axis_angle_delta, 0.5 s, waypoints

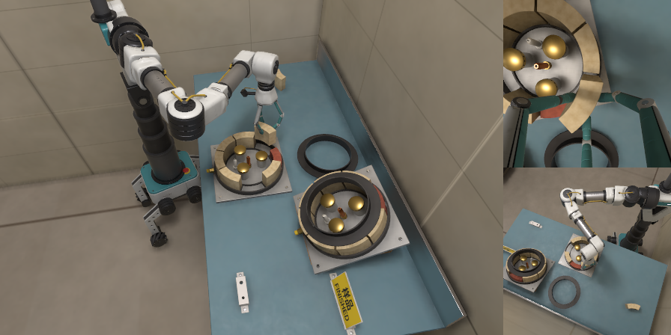R 400 -445 134, -1 -1 -100, 89 45 -2, 37, tips 0 -28 199, 21 11 199, -21 11 198. Base. Camera -58 -1292 1086, 26 57 -78, 89 -45 -4

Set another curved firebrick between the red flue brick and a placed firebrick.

position: 0.0 0.0 -5.9; rotation: -0.61 -0.78 -0.15 0.1; gripper: 2.1; thumb: 0.0 2.6 -0.8; index: -1.9 -2.2 -0.9; middle: 1.8 -2.0 -0.8
base: 0.0 0.0 0.0
